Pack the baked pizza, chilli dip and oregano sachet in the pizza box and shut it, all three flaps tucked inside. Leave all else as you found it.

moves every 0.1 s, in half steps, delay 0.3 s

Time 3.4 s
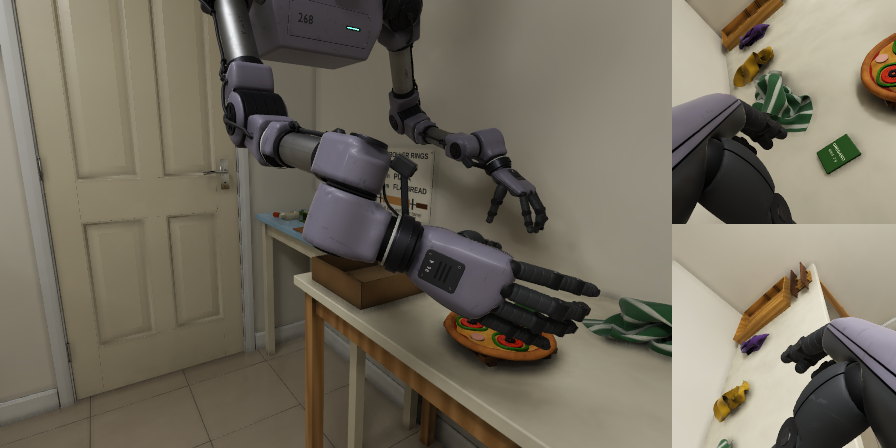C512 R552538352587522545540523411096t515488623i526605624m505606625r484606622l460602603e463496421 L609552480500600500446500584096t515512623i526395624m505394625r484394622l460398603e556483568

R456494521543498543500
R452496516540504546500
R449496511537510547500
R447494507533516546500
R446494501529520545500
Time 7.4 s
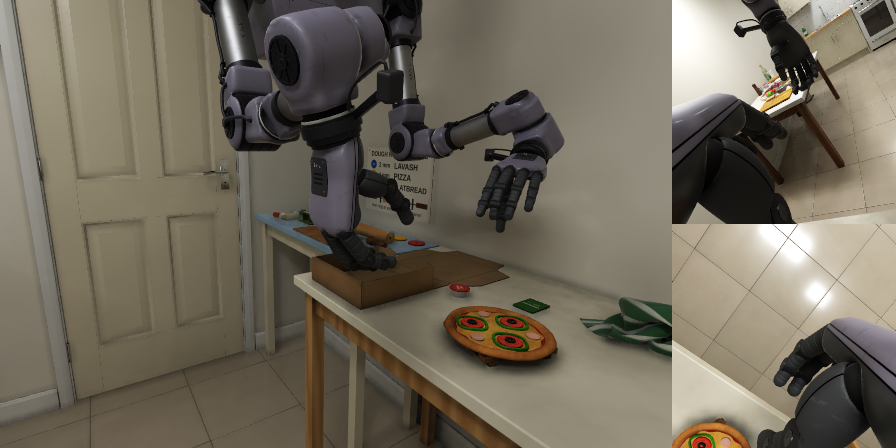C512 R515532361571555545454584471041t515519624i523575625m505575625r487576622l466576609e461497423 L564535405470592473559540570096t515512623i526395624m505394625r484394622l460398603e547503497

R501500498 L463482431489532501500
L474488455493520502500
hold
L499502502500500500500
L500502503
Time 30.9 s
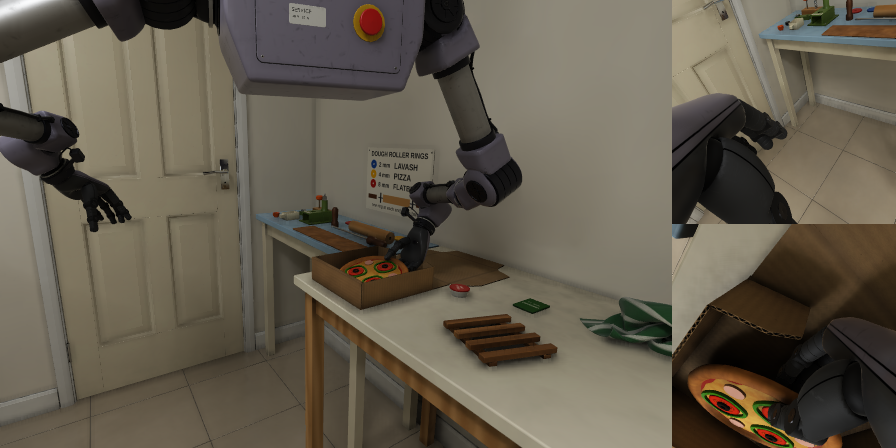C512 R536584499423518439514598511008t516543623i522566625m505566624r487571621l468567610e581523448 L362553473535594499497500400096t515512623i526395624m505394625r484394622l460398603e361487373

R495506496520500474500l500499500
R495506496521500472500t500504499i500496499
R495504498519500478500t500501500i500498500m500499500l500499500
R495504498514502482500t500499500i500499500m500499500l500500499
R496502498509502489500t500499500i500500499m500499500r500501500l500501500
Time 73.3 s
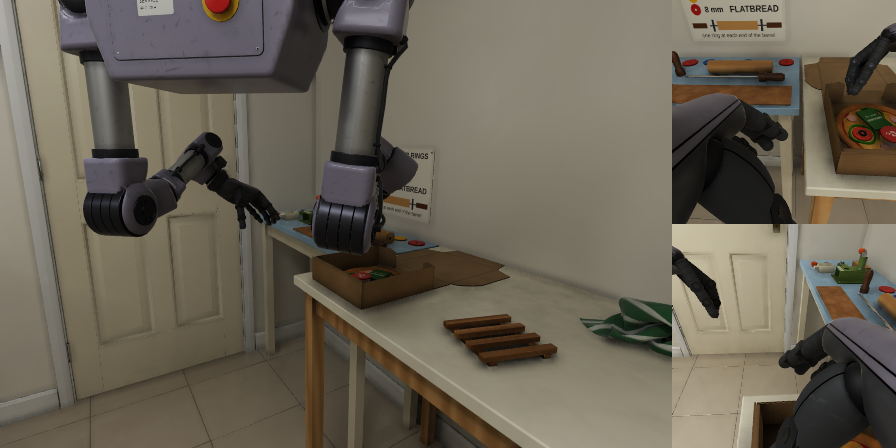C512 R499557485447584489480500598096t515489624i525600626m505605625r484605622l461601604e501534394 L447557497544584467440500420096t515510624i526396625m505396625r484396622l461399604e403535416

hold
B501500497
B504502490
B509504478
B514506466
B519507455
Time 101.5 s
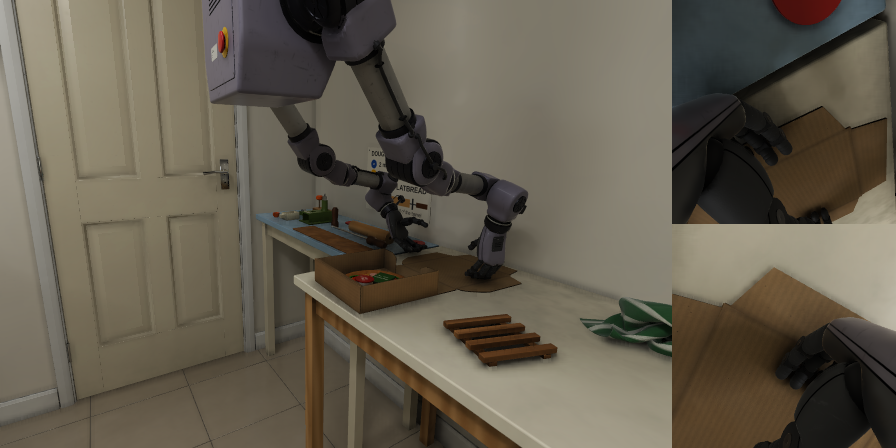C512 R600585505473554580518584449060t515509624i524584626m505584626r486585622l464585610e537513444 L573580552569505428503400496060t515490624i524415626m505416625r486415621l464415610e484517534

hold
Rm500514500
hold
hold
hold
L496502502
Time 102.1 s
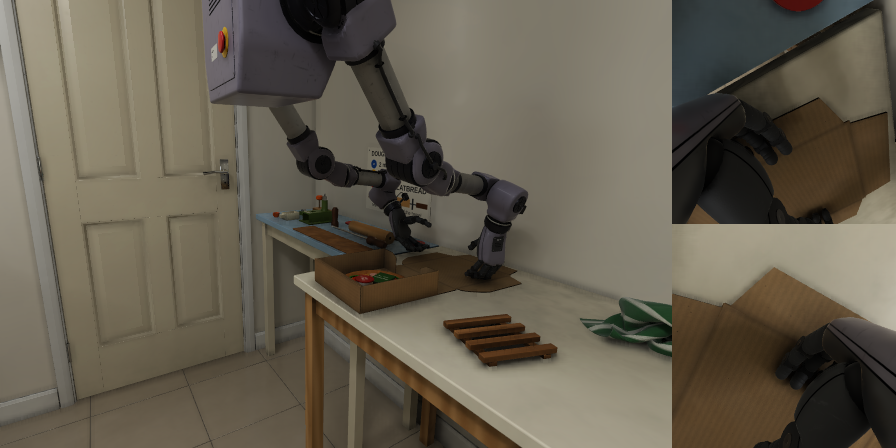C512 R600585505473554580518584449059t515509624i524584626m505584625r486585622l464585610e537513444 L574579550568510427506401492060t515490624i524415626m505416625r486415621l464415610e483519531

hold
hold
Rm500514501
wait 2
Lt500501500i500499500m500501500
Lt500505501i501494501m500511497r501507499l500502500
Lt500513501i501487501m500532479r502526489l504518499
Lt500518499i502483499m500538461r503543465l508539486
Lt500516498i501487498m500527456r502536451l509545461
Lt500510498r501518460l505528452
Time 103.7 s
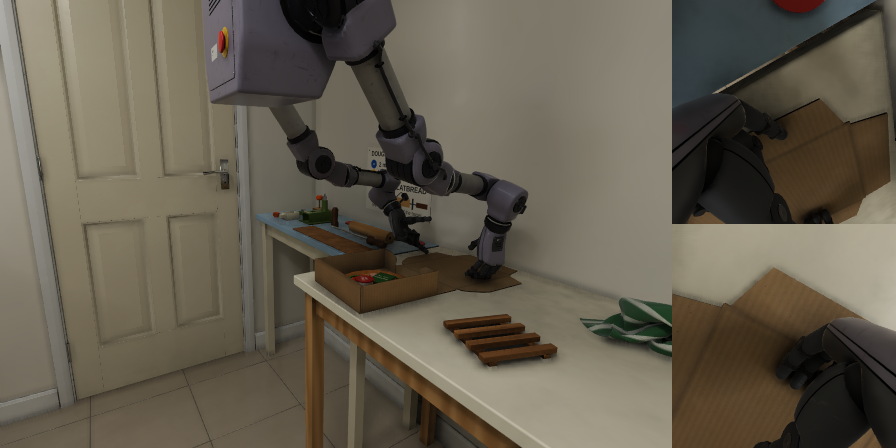C512 R600585505473554580518584449060t515509624i524584626m505584626r486585622l464585610e537513444 L574579550568510427506401492071t515512623i526395625m505456576r489461569l473463561e483519531

L488440507511514491500t500490501i499509501
L489444498521528480500t500489501i499510500
Rm500513499 L490456486527538470500t500489499i499510498
L493464481532546466500t500489493i499510493
L492472480536548464500t500489489i499510489
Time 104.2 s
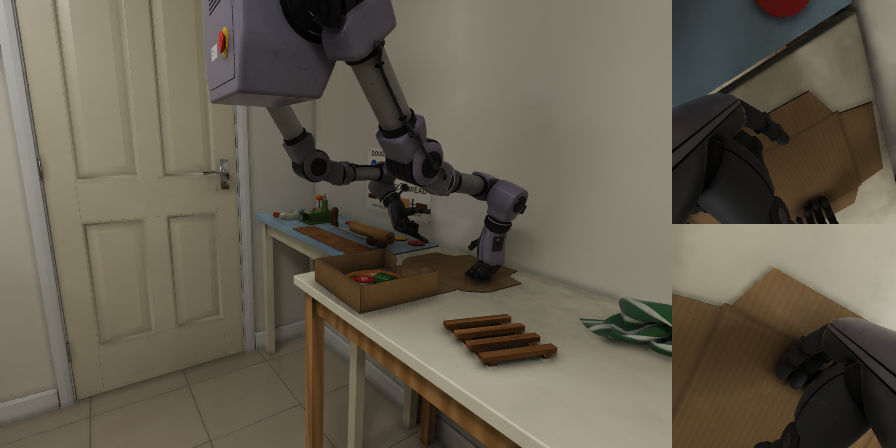C512 R600585505473554580518584449060t515509624i524584626m505584626r486585622l464585610e537513444 L572569550561512422498401484057t515502624i525405626m505456575r489460566l473462560e479521531

L493480481537550463500t500490485i499510486
L489490481536550464500t501492495i500504499m500500499
Rm500514500 L488496482536550464500t501487498i499512497m500501497r500500498l500500498
L488500485535550463500t500500498i500501497m500501500r500500501l500501500
L487506487535550463500t500501496r500500501l500500501
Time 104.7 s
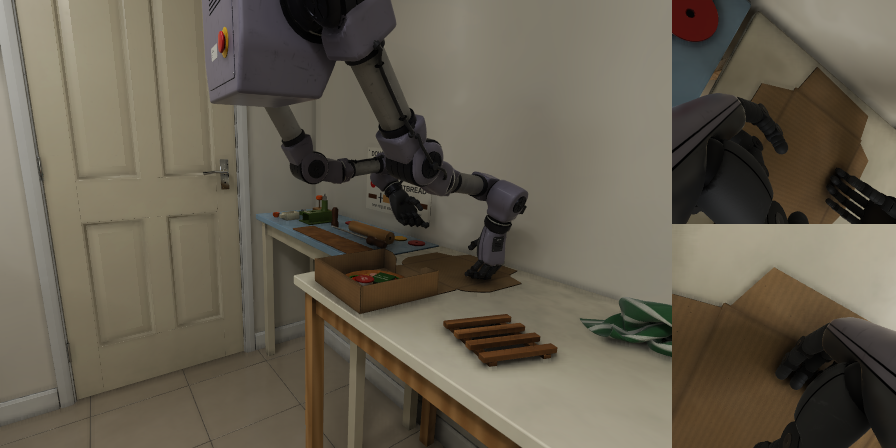C512 R600585505473554580518584449059t515509624i524584626m505584625r486585622l464585610e537513444 L569563545530525408457417464032t515485611i524422613m505456575r489460566l473462560e479522529

Rm500514501 L488510489536550464500t499503499i500497500m500500501r500500501l500500501
L488512489536550464500t500501498i500499499
L490516491536552464500
L490518493536552464500
L491520496536550464500
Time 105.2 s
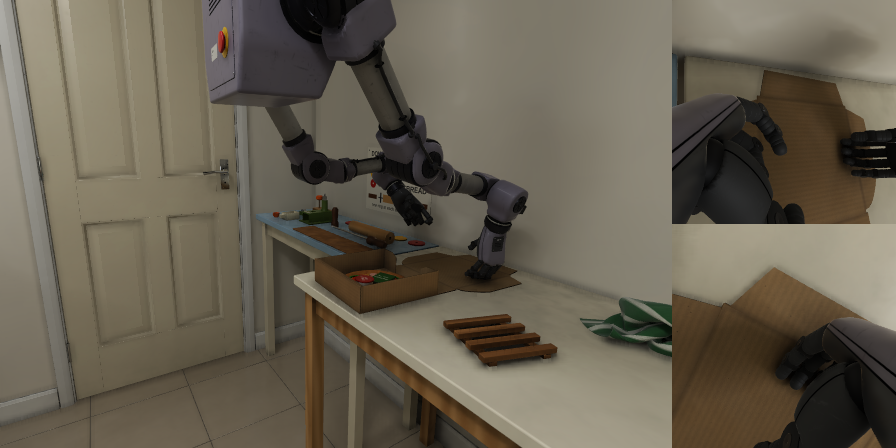C512 R600585505473554580518584449059t515509624i524584626m505584626r486585622l464585610e537513444 L566565542501549413420448470027t515483610i524424612m505457574r489460566l473462560e480522527

L489522498535550466500
L491524499535550466500
L493522500535552466500
L494522501536552464500
L496524502536552464500
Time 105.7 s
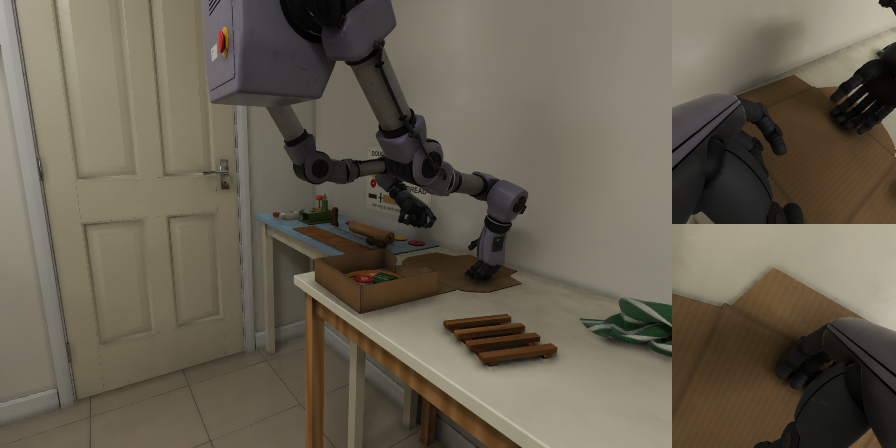C512 R600585505473554580518584449059t515509624i524584626m505584626r486585622l464585610e537513444 L563571541486576437402482501028t516483608i524424610m505457574r489460566l473462560e482522526

L498530503535550466500
L501534506535550466500
L503542507535552466500
Rm500513500 L503548507535552466500
L501552506529544471500
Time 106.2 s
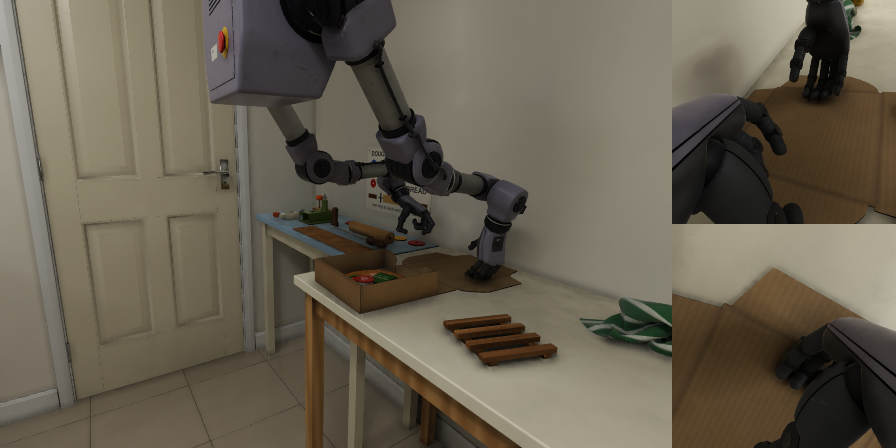C512 R600585505473554580518584449059t515509624i524584626m505584626r486585622l464585610e537513444 L563579543491595470410506544028t516483608i524424610m505457574r489460566l473462560e483522524

L499552504521530480500
L499548504512518489500
L499540502
L499530502501502498500
L497524501
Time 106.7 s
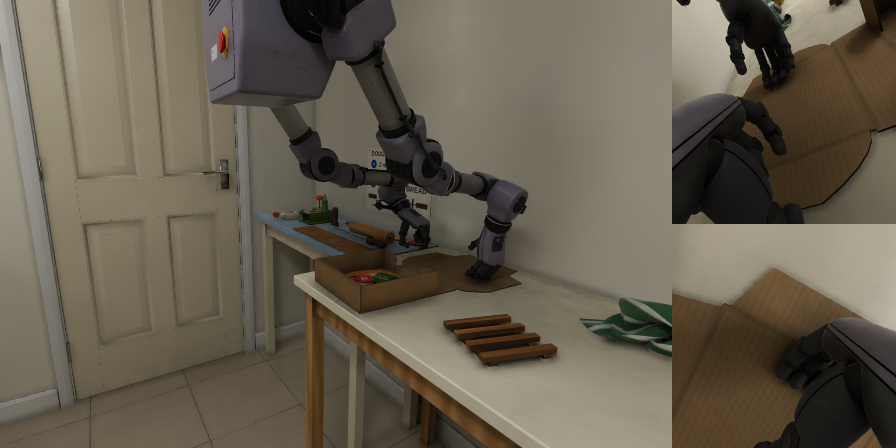C512 R600585505473554580518584449059t515509624i524584626m505584626r486585622l464585610e537513444 L565591545506599491431510572028t516483608i524424610m505457574r489460566l473462560e486520524

Rm500513499 L496516502
hold
L497502501
hold
Rm500514500 Lt499501501
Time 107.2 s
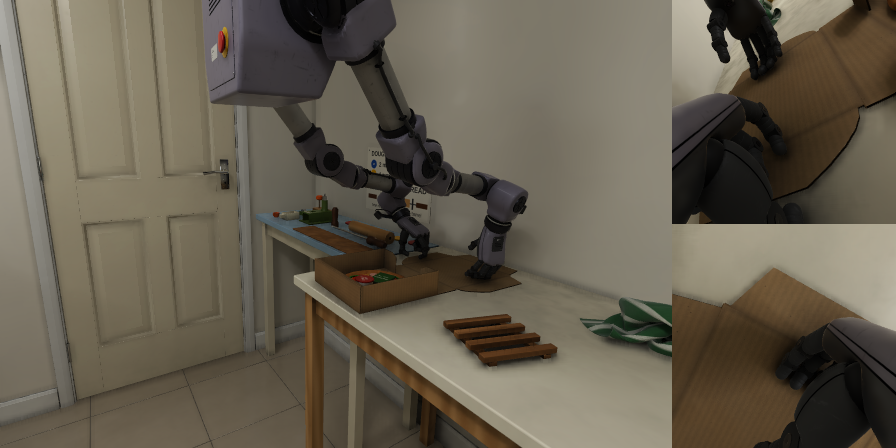C512 R600585505473554580518584449059t515509624i524584626m505584625r486585622l464585610e537513444 L565597546507599492433511573028t516483608i524424610m505457574r489460566l473462560e490517526

L499502497t499503502i500498501
L502502494498500499500t499504502
Rm500514501 L503502492t499504503
L502502489
L503504485
L504506483
L504506483
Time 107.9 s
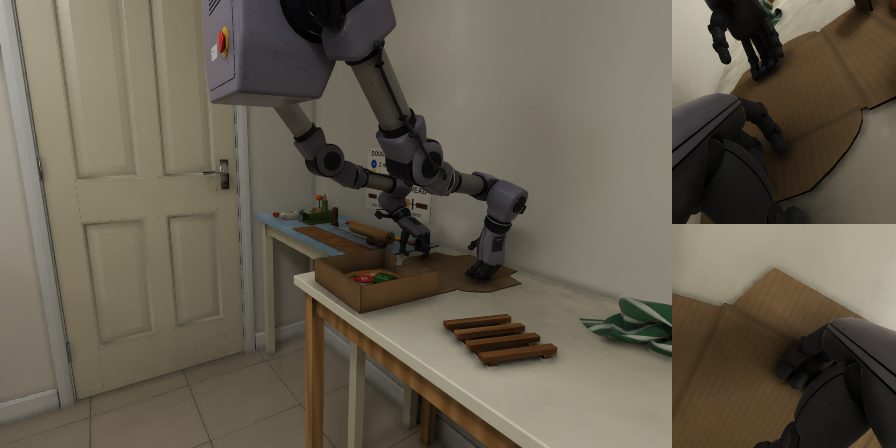C512 R600585505473554580518584449059t515509624i524584626m505584625r486585622l464585610e537513444 L566597545507599492433511573032t516486609i524422611m505457574r489460566l473462560e490517525

L504506483t500500501
L500506486
hold
L497506493t501499501
Rm500513500
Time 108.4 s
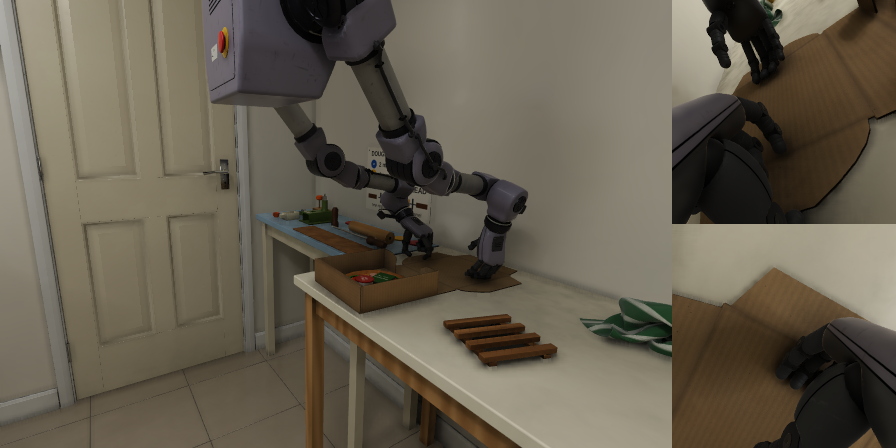C512 R600585505473554580518584449060t515509624i524584626m505584626r486585622l464585610e537513444 L567596542507599492433511573032t515487610i524422611m505457574r489460566l473462560e491518523

hold
L497504493497498498500
L496498495495498497500t502498500
L496492495492500494500
L496486495490500490500
L498482496488500489500t502497499
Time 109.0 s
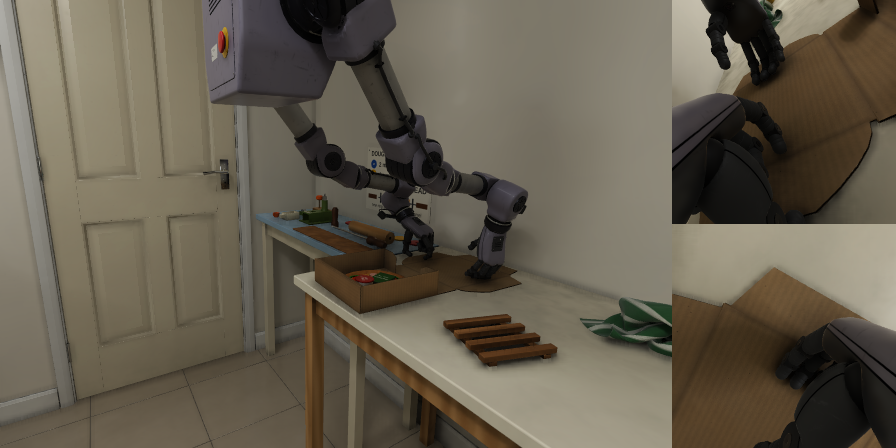C512 R600585505473554579518584449060t515509624i524584626m505584626r486585622l464585610e537513444 L568596542508599492433511573033t515487610i524422611m505457574r489460566l473462560e491518523

Rm500512500 L497482493486500488500
L501484496488500489500
L497492501t500500499
Lt499501500
L498500499
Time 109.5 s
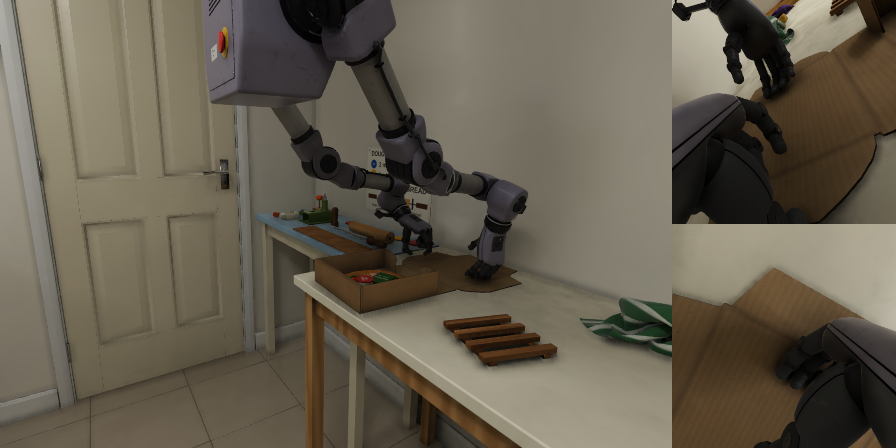C512 R600585505473554580518584449059t515509624i524584626m505584626r486585622l464585610e537513444 L568592541516597483434524571031t516485610i524422611m505457574r489460566l473462560e487519525

hold
R492504497 L499500497502500501500t499504505i500496505
R495488489 L502498494504498505500t499507509i500496508
R495478475497494501500 L503496488507498507500t500509513i501490513
R494476455489488498500 L507496483507498507500t500508510
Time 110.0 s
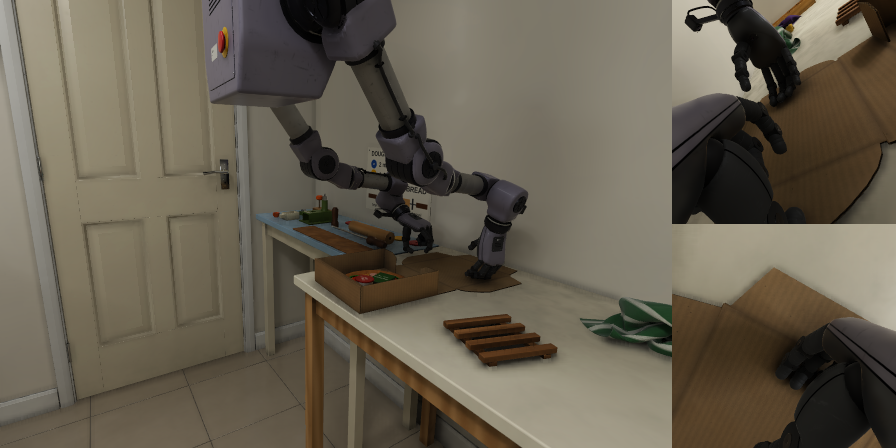C512 R600585505473554580518584449059t515509624i524584626m505584626r486585622l464585610e537513444 L568591541518597481435526571031t516486610i524422611m505457574r489460566l473462560e486519526

R492480444482482498500m500493500 L509494487507498507500t500508506i500494506
R486486435476478496500m500489500 L508492491509498508500i500495502
R485492432473476494500 L508494488509498508500t500503500
R487498433473478494500 L508496488509498508500
R492506441470482491500 L509496487507498507500
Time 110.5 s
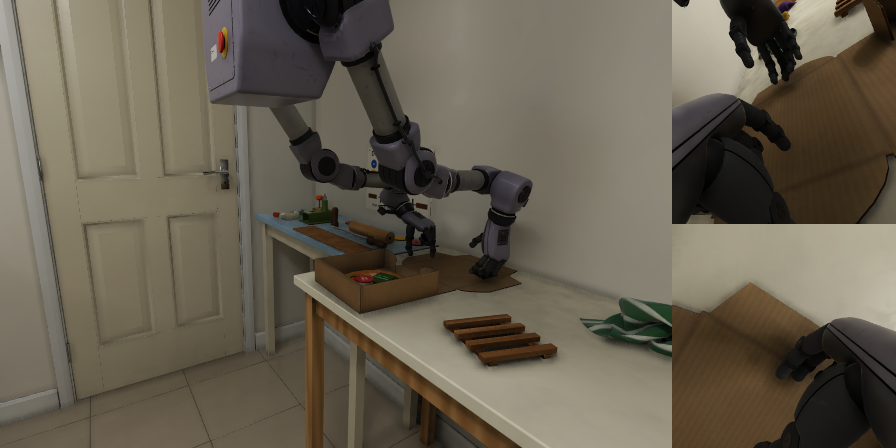C512 R597580495467561572524579443064t515509624i524584626m505592626r486585622l464585610e534516441 L569590538512598487432518571050t515499625i524410625m505457574r489460566l473462560e487521521

R500518454469488489500m500499500 L508494488507498507500
R504528469468494486500 L507500490507498507500
R508534481473498487500 L504512493507500507500
R504532493481500489500 L503522495507500507500
R501526503487500494500 L502524497
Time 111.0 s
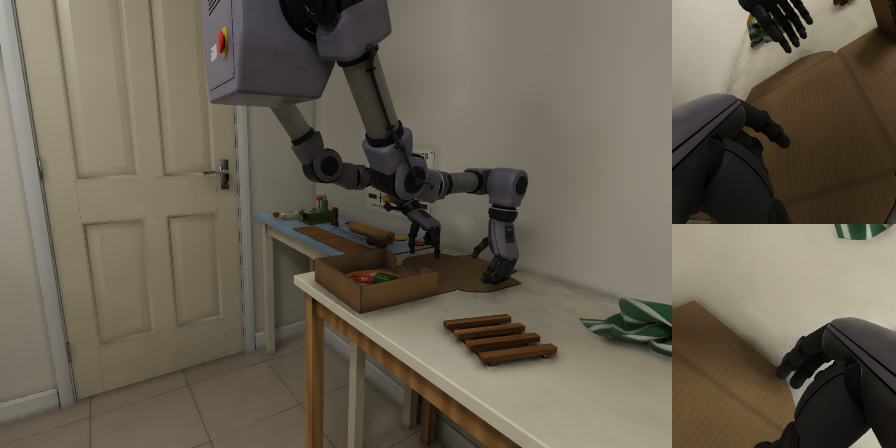C512 R596583479464582545540557428060t515509624i524584626m505585626r486585622l464585610e529519440 L571589535505600495430507571054t515500624i525406626m505457574r489460566l473462560e489521515

R494518508 L501524498503500502500
R493510510 L500520500
R494504508 L497518501
R494504508
R493502507502500501500 Lt497498501
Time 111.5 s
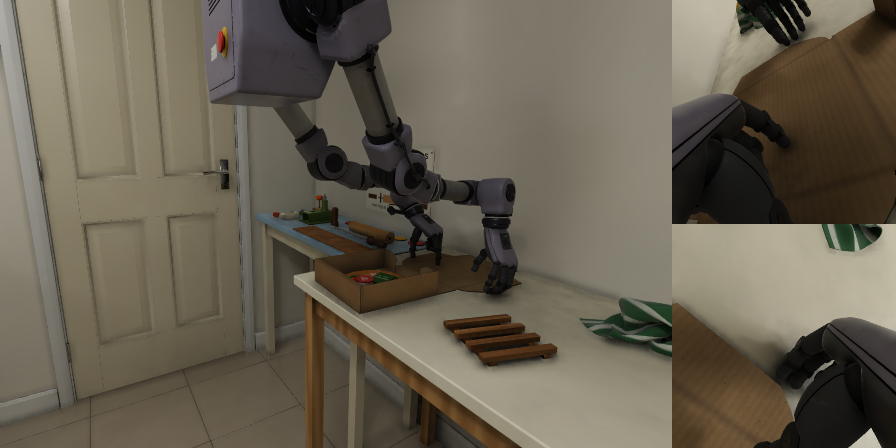C512 R596589479468587537542548423060t515509624i524584626m505585626r486585622l464585610e529517443 L572593535501600499429501571055t517502624i525406626m505457574r489460566l473462560e493519514

R494502506505500503500i500501500
R496502499513500506500 Lt496498501
R499500494521500512500 Lt496497500
R501500491528500516500 Lt495497500
R501500491531498519500 Lt497496500i500504500
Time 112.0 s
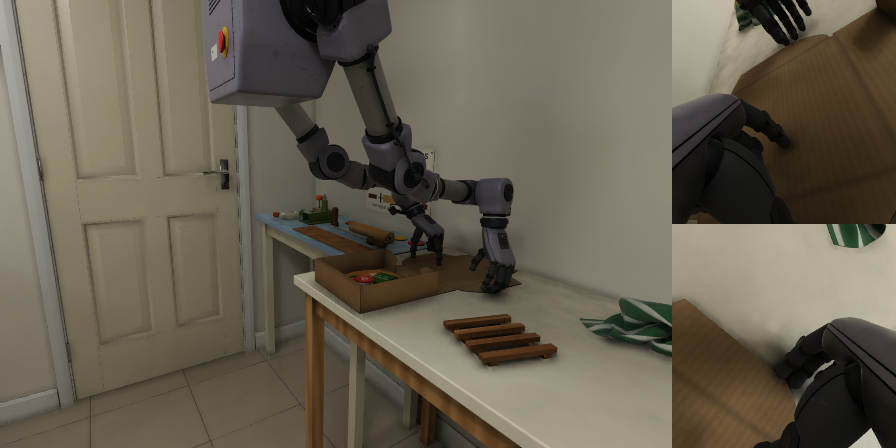C512 R596589480467586540542551425060t515509624i524585625m505585626r486585622l464585610e529517443 L572593535500600500429500571055t517502625i525407626m505457574r489460566l473462560e493518514

R501500491531498519500 Lt498490501i499510501m500500498r500500497l500500498
R502498489533500520500 Lt498487501i499512501m500500497
R502496489533500520500 Lt498489501i499509501m500500497r500500497l500500497
R502494489532500517500 Lt498492501i500506501m500500497r500500497
R501494491532500517500 Lt498494501i500503500m500500497r500500497l500500498
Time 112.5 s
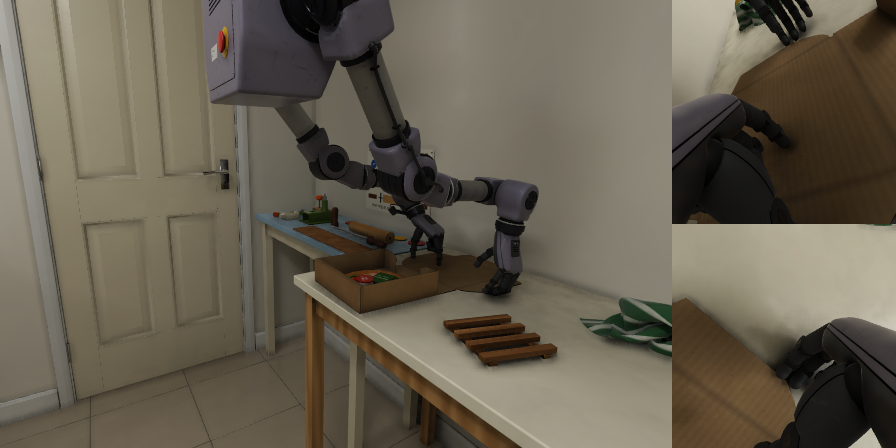C512 R597587478457570557534571438060t515509624i524584625m505585626r486585622l464585610e532520436 L572593534500600499429501571055t517503624i525407626m505457573r489460565l473462559e493519514

R501494491529500517500i500497500 Lt498495501i500502500m500500497l500500498
R503494492529498517500 Lr500499499l500499498
R503494492529498517500i499494500 Lt498496500i500501500l500499499
R501494496523500513500i499492500 Lm500500501r500499501l500499501
R498496499513500506500i499491500 Lt498497500i500500501m500500502r500500502
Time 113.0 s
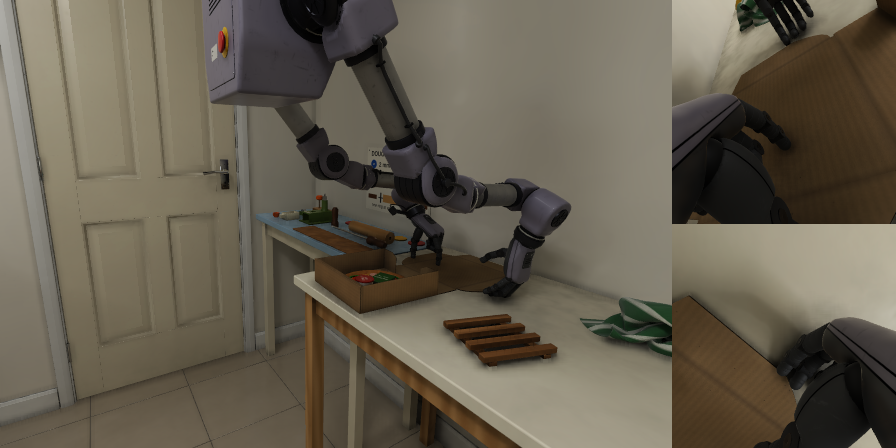C512 R598585476448543574521590462062t515509624i524589625m505584626r486585622l464585610e541520424 L572593535500600499429501571054t517502625i525409626m505457568r489460560l473462555e493519514

Ri499491500 Li500499500l500500502
Ri499490500 Lm500500502r500501502
Ri500495500 Lm500500502l500501501
Ri500502500 Ll500501501
Ri500504500 Lr500500501
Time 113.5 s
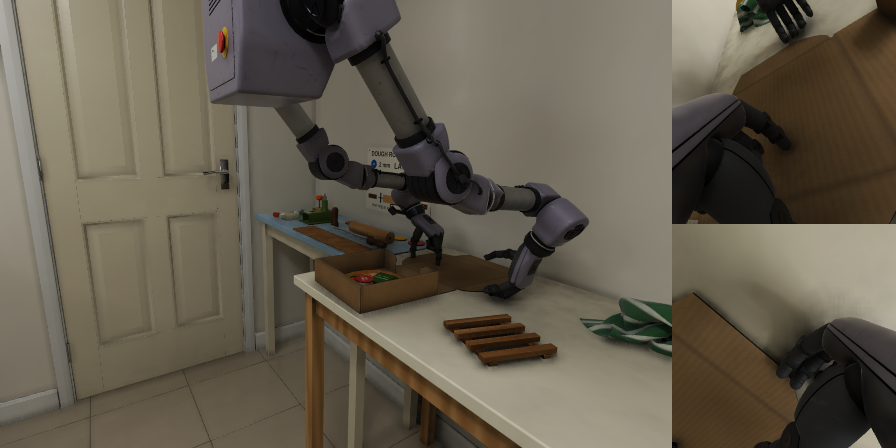C512 R598583476446532578516595472058t515509624i524581625m505584626r486585622l464585610e544519421 L572593535500600499429501571054t518502624i525408626m505457570r489459562l473461557e493519514

R498502496i500504500 Lm500500501l500500501
Lr500500501
Lm500500501
Lr500500501
hold
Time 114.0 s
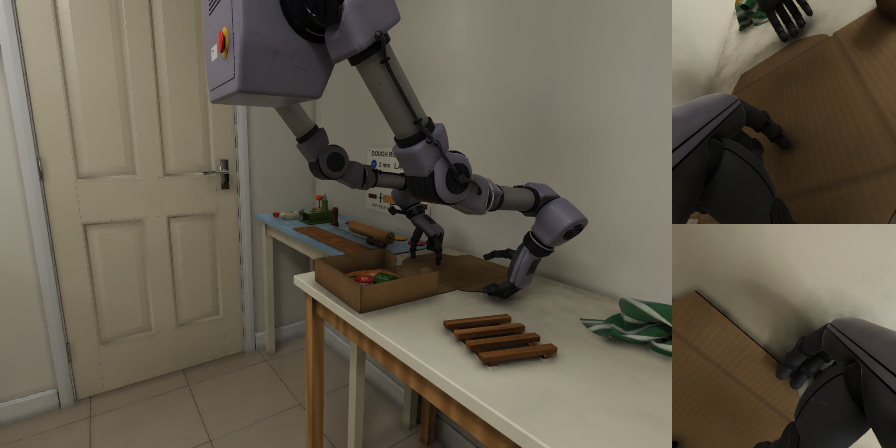C512 R598584475446532578516595472059t515509624i524584625m505584626r486585622l464585610e544519420 L572593535500600499429501571054t518502624i525408626m505457572r489460564l473462558e493518514

R501500498500502500500 L493512500
R504498493495512497500 L491490499
R511498488490522493500 L492464497497500498500
R509498487487528491500 L489436495493494500500t499500500i500499500m500500502r500500501l500500502
R512496489488528489500 L485426490489486502500t499501500
R513498492486526488500 L475422483481476504500r500500501
R506502494485520490500 L464428475474468506500i500499500
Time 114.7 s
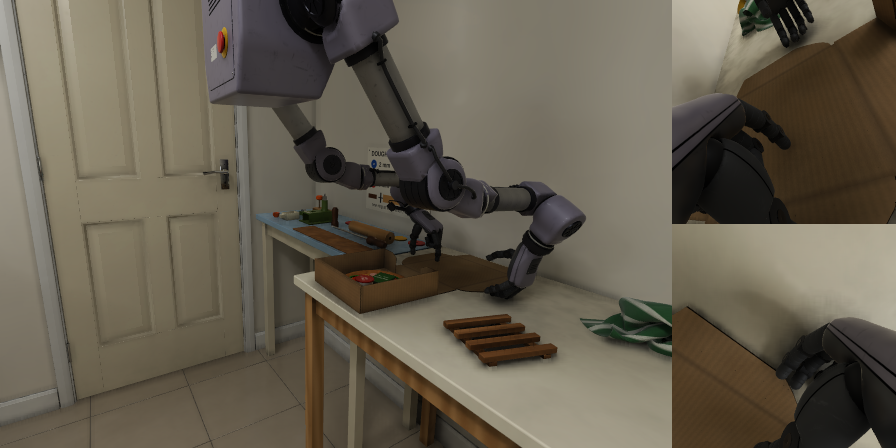C512 R600583473457538582516592465059t515509624i524584625m505584626r486585622l464585610e539523418 L570586534500600498428502570052t516500624i525408626m505457573r489460565l473462558e490521512

R502506504480508491500 L456444473468460508500
R498508511478500490500 L451464469464454510500
R499506509485496494500 L447486464462452510500
R498504503 L445496463462452510500
L446502461460452509500
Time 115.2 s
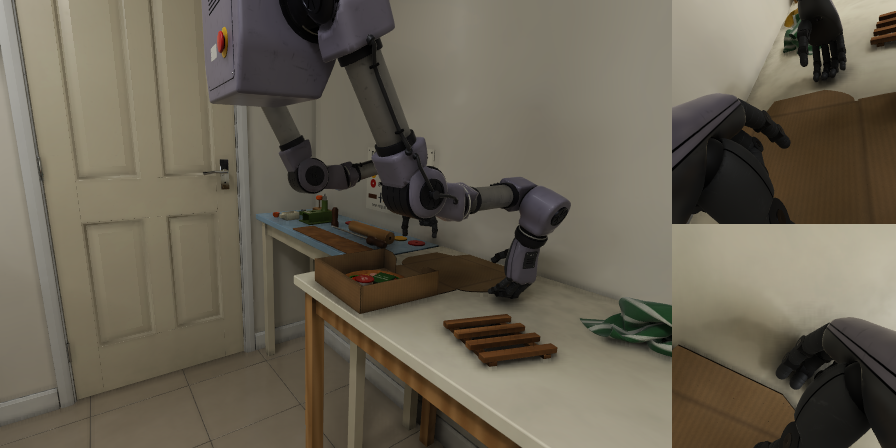C512 R602584473472554579519584449060t515509624i524584625m505584626r486585622l464585610e532525421 L562570527500597476411511544054t515501624i525407626m505457574r489460566l473462560e476529506

L447500464461452508500
L444496465463452509500
L445492463462452510500
L446492461463454509500
L449492465466456508500
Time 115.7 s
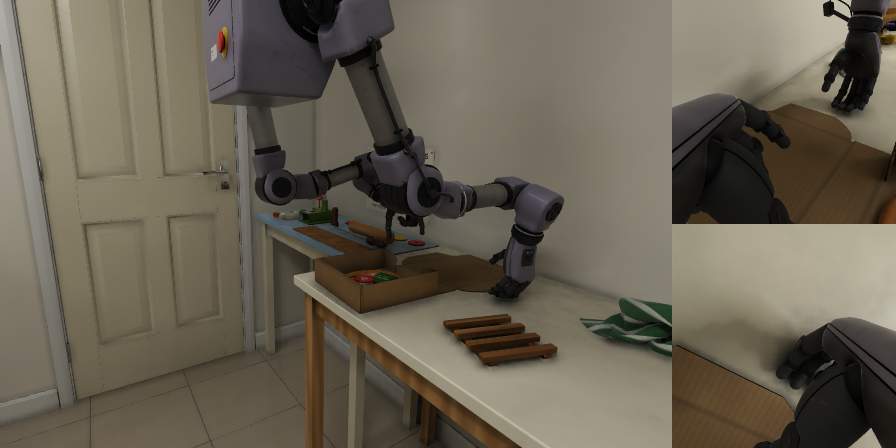C512 R602585473472557577520582447060t515509624i524584625m505584626r486585622l464585610e532525423 L548568517509584447401510498054t515501624i525407626m505457574r489460566l473462560e454535497

L467494478477472506500
L488498492
hold
L502500501500500500500
hold
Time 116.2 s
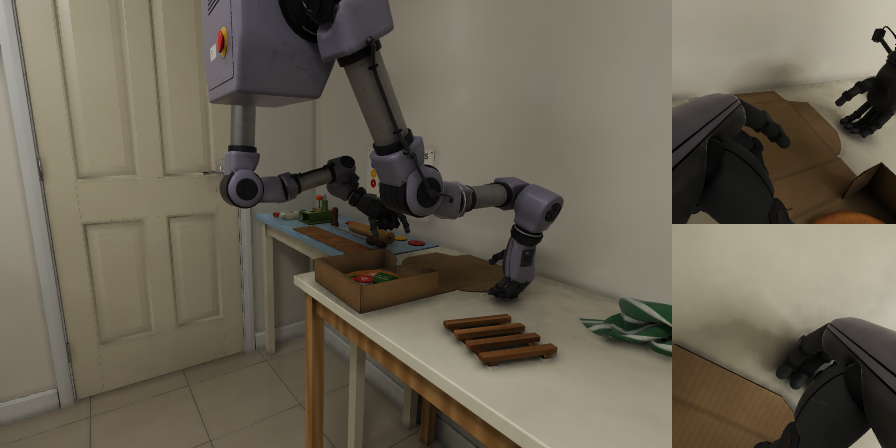C512 R602585473471557577519582447060t515509624i524584625m505584626r486585622l464585610e532525423 L538566510523571433405500468054t515501624i525407626m505457574r489460566l473462560e439534487

hold
hold
R501500503
L503500499
R501500503
hold
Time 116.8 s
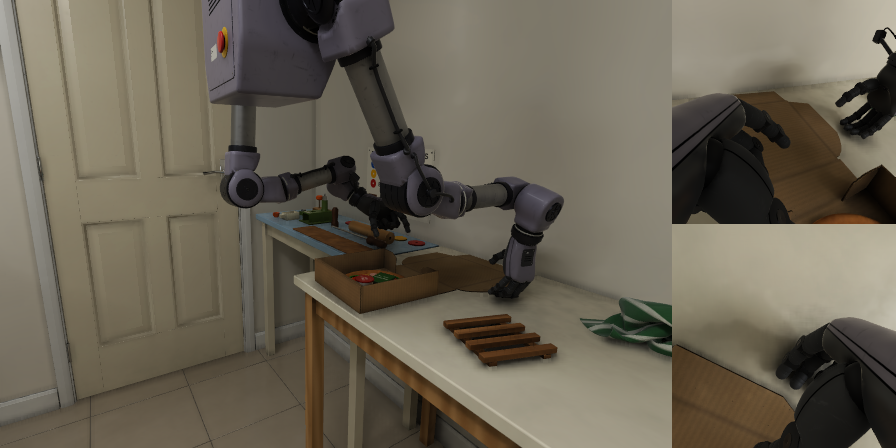C512 R602585473472557577520582447060t515509624i524584625m505584626r486585622l464585610e532525423 L539566510523571433405500468054t515501624i525407626m505457574r489460566l473462560e439534487

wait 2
Li500499500m500500501
Lt500503500i500496500m500499511r500501505l500501501
Lt500507500i501492500m500485535r500499524l501503514
Lt500510499i501490499m500463547r499473550l499490538
Lt500508498i501492498m500442538r496446551l492457547
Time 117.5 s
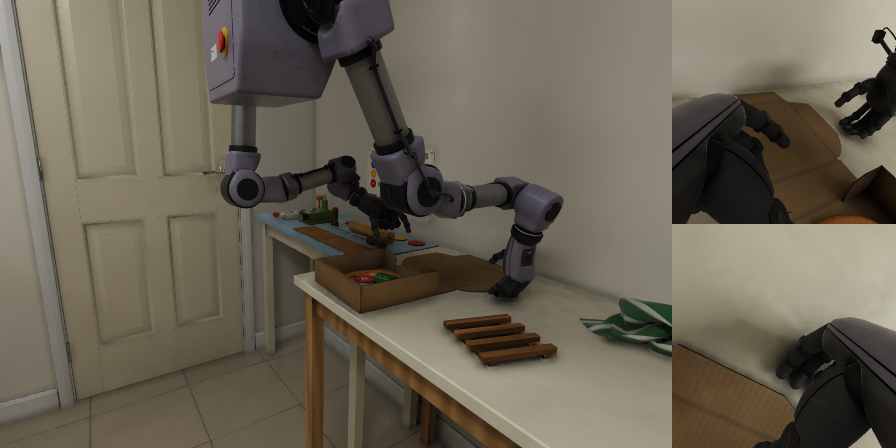C512 R602585474472557577520582447060t515509624i524584625m505584626r486585622l464585610e533525423 L539566510523571433405500468054t515501624i525406626m505457575r489460566l473462560e439534487

Lm500457518r495436530l487436529
Lm500474502r497462507l489449507
Lm500488499r498482498
Lr499493499l498491496
hold
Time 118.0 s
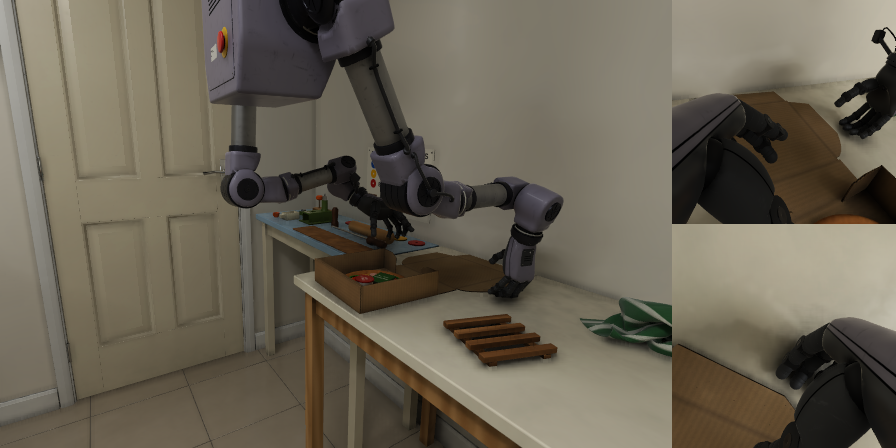C512 R602585473472557577520582447060t515509624i524584625m505584626r486585622l464585610e533525423 L539566510523571433405500468096t515511623i526398625m505403626r485405624l464414610e439534487

Ll499496498
hold
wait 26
L501514498t501492502i500500499m500502500r500502500l500501501
L501528498t501488502i500503500m500506500r500505500l501504502
L501534498t500486502i499506500m500509500r501508500l501506503
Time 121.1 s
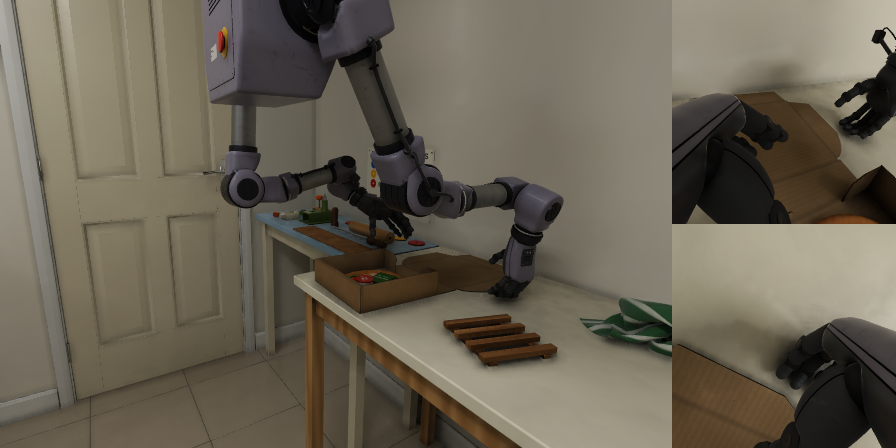C512 R602585473472557577520582447060t515509624i524584625m505584626r486585622l464585610e533525423 L539566510523571433405500468096t514512623i526398626m505394625r484394622l460398603e439534487

L500532500t500487500i499506499m500510500r501510500l501507503
L500532500t500489500m500511500r501511500l501506503
L500532500t500490500i500505499m500511500r501511500l501506503
L501532498t500490500i499507500m500511500r501511500l501507502
L501530498t500489500i499510500m500511500r501511500l502508502
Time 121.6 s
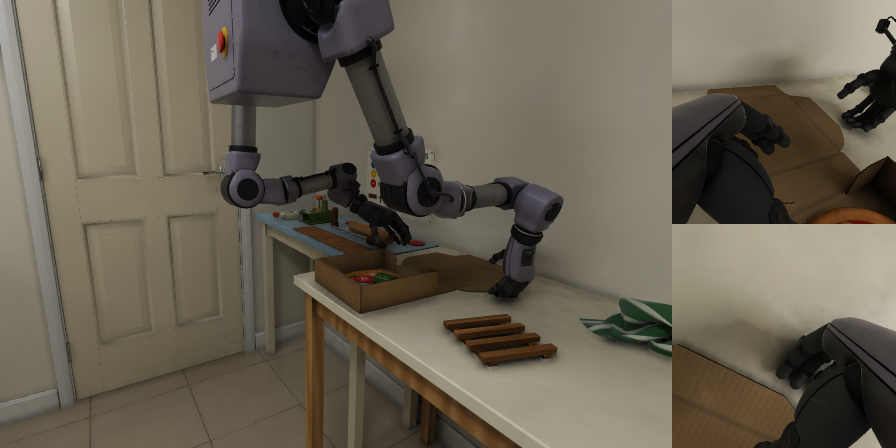C512 R602585473472557577520582447060t515509624i524584625m505584626r486585622l464585610e533525423 L539573510523570433405500468075t515495625i525407626m505404625r485404622l462405607e439534488

L500528500t500489500i499511500m500511500r501511500l502509501
L500524500t500491500i499510500m500511500r501511500l502510500
L500522500t500492500i499510500m500511500r501511500l502510500
L500520500t500492500i499510500m500511500r501511500l502510500
L500518500t500497500i499511500m500505500r501506500l502510500
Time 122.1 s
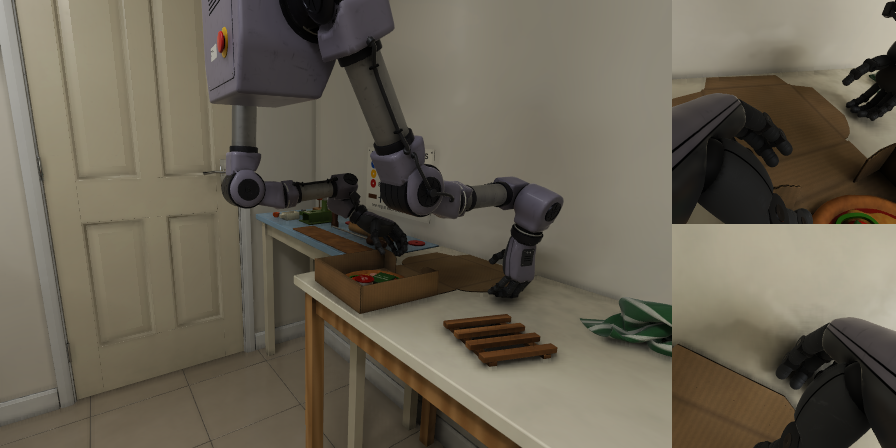C512 R602585473472557577520582447060t515509624i524584625m505584626r486585622l464585610e533525423 L539581509523571433405500468045t515480625i524419626m505421625r486421622l464417610e440534489

L500516500t500497500i499506500m500505500r500505500l502509500
L500510500t500500499i500502500m500501500l501504500
Lt500491498i500504499m500503499l501503500
Lt500499500i500503500m500501500
Lt500496499i500505499m500502500r500503500l501504500
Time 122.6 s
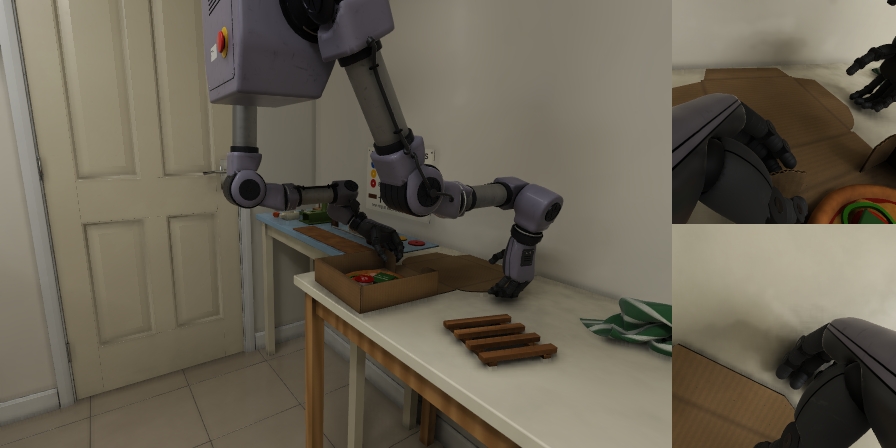C512 R602585474472557577520582447060t515509624i524584625m505584626r486585622l464585610e533525423 L539585509523571433405500468025t515473625i522433626m505433625r487433622l467431610e440534490

Lt501485495i499510497m500505499r501506500l501506500
Lt500500501i500503500m500502500r500504500l501503500
Lt500501502i500502501m500504501r500505500l501505500
Lt499505503i500500502m500503501r501506500l501506500
Lt500498501i500504500m500505500
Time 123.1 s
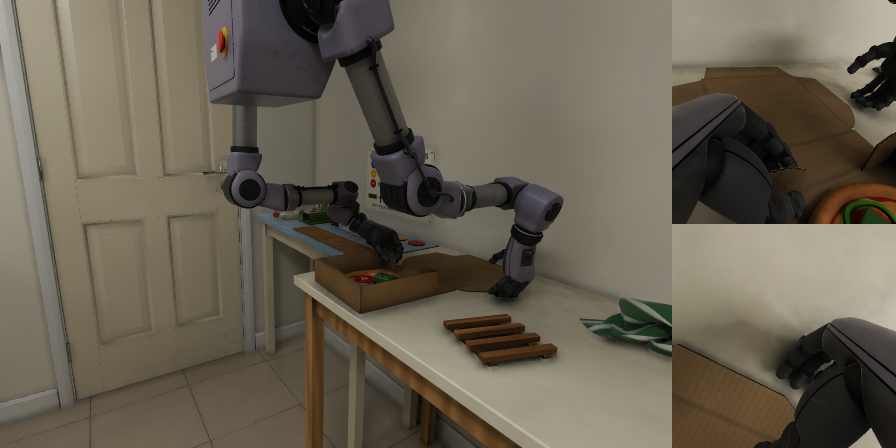C512 R602585473472557577520582447060t515509624i524584625m505584626r486585622l464585610e533525423 L539586509523571433405500468007t516461622i522441624m505437625r488438622l469438610e440534490

Lt500495500i499506500m500506500r501506499l501506500
Lt500495500i499506500m500506500r500505499l501505500
Lt500495500i499506500m500505500
Lt500496499r500501500
Lt502481492i499510495m500504497r500503499l501503499
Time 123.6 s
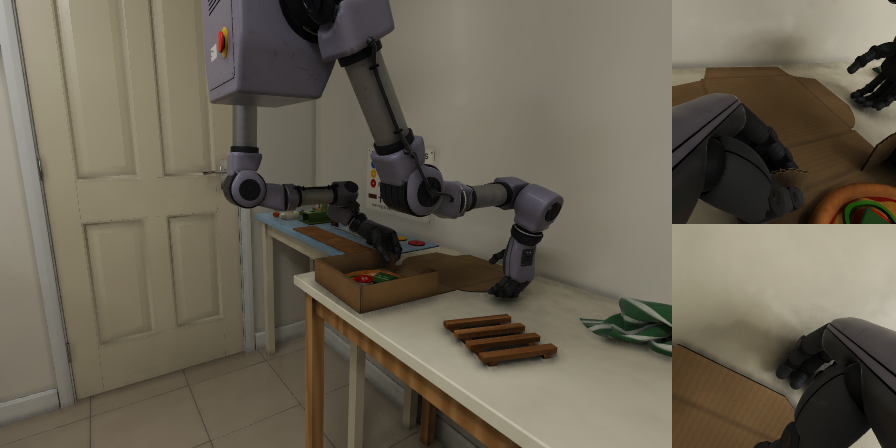C512 R602585473472557577520582447060t515509624i524584625m505584626r486585622l464585610e533525423 L539586509523571433405500468004t515463625i521444626m505444626r489446622l470445610e440534490

Lt505466482i499517491m500508495r500505498
Lt507459474i498522487m500511493r501507497l500504499
Lt506461476i498523488l500503499
Li498524487m500512494l500503499
L498494499501500498500l500502499
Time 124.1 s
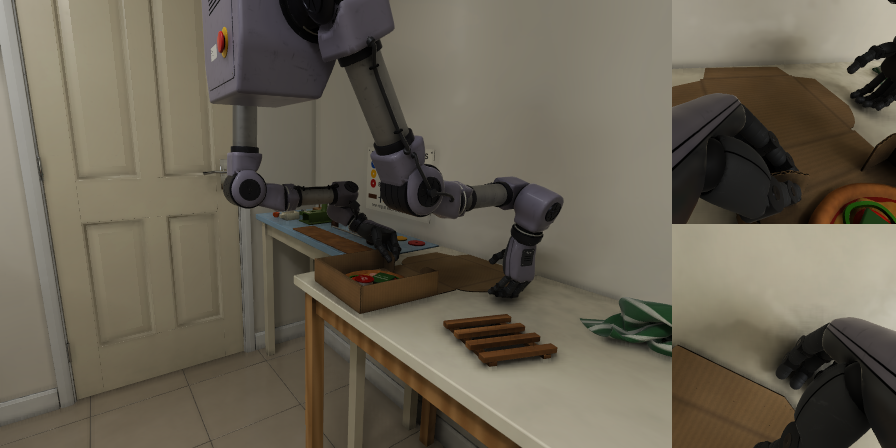C512 R602585473472557577520582447060t515509624i524584625m505584626r486585622l464585610e533525423 L539586509523571433405500468000t515459624i521447625m505447625r489448622l471449609e440534490

L497490498502500497500m500511494l499502499
L497484498503500495500l499501500
L497484498504500493500t507461476l499501500
L497482498504500493500l499501500
L495480497504500491500l499502500
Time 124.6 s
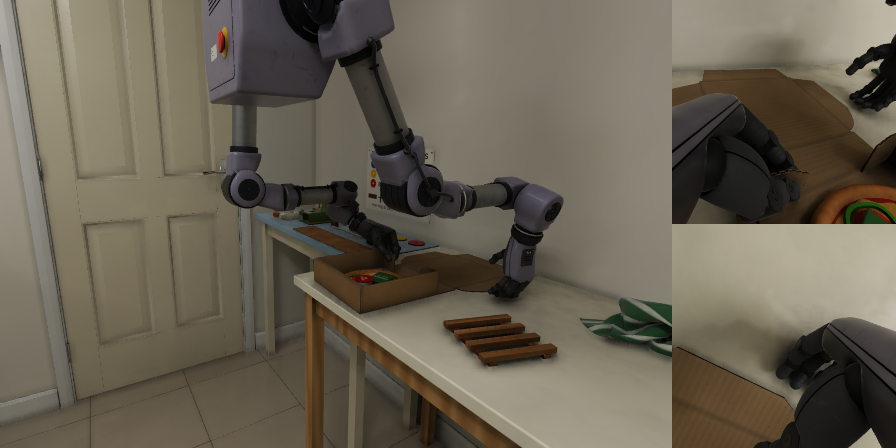C512 R602585474472557577520582447060t515509624i524584625m505584626r486585622l464585610e533525423 L539585509524571434405502468000t515459624i521447625m505447625r489448622l471450609e439534489

L494478498504500491500l499502500
L492476497505500489500l499502499
L492476497505500489500i498525487l499502499
L493476496505500489500l498501500
L497484498m500510495l498500500
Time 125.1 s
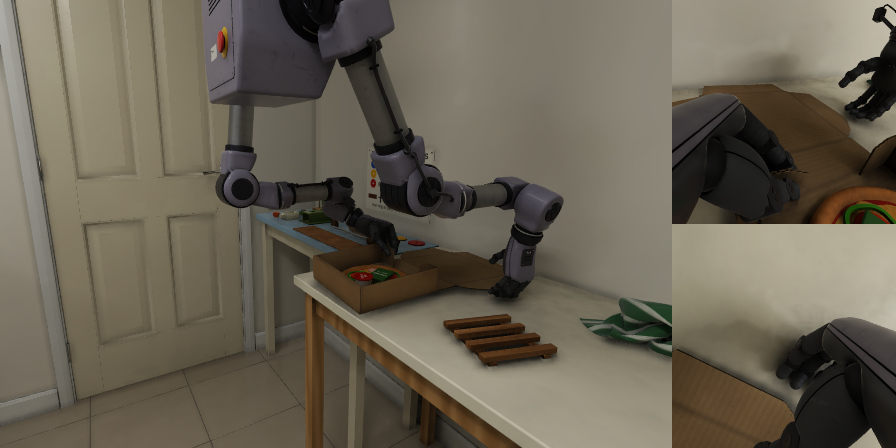C512 R602585473472557577520582447060t515509624i524584625m505584626r486585622l464585610e533525423 L538580509529572437406511468000t515459624i521447625m505447625r489449621l471451609e435534487

Ll498500500
Ll498501500
Ll498500500
R502502504 Ll500501500
R519502518504502501500
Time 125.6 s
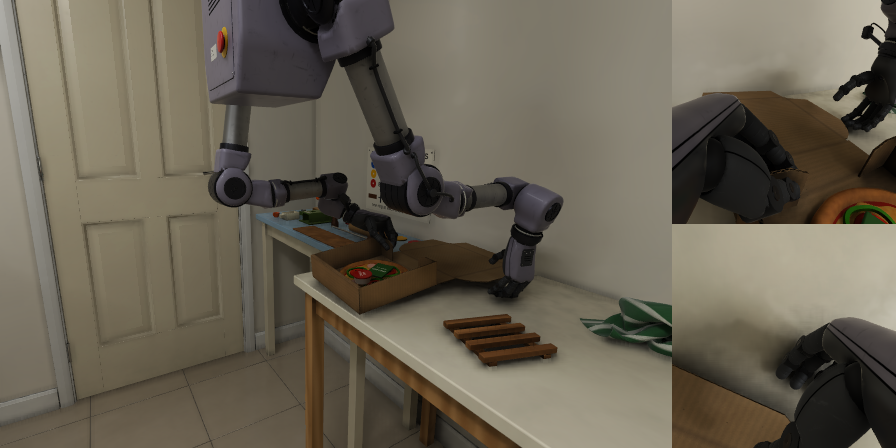C512 R602585473472557577520582447060t515509624i524584625m505584626r486585622l464585610e533525423 L537576508534572439407517469000t515459624i521446626m505447625r489449621l471451609e432533485

R537500535506504502500
R541498542506504502500
R528498541506502502500
R508502534506502502500
R494500530
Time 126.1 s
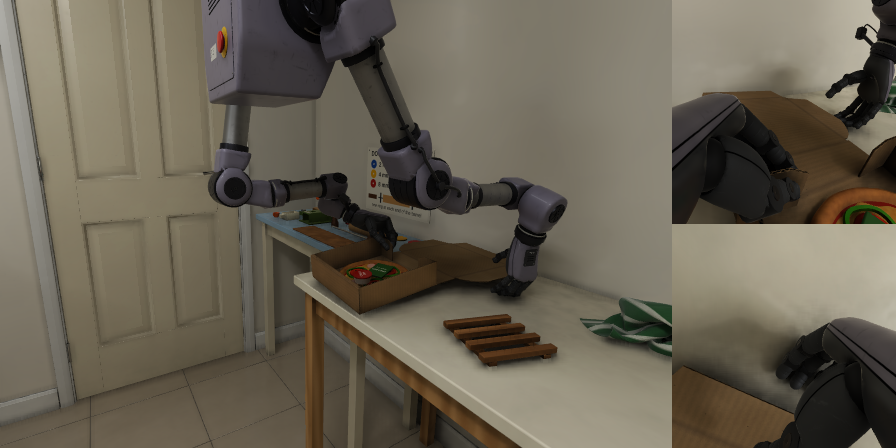C512 R608585479472554580518584449060t515509624i524584625m505584626r486585622l464585610e539520427 L537576508534572439407517469000t515459624i521446626m505447625r489449621l472451609e432533485

R487500530503502502500
R485498529504502501500 Lt507462477l500502499
R487494523508502503500
R488490514514502505500
R494486506517504507500l500499500 L500502500499500502500l499500500
